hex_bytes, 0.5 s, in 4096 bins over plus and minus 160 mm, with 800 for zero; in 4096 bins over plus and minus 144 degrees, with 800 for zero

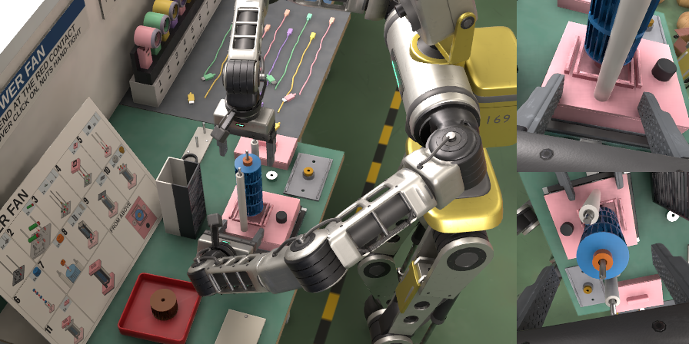R -69 1225 1154, 0 100 0, -95 0 31, 90. L -89 1399 1095, 29 42 86, 95 0 -32, 73. Base. Camera 1459, -3 74 67, 100 4 0

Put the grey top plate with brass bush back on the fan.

8739A06548008008002DC800800800800800800574800800800
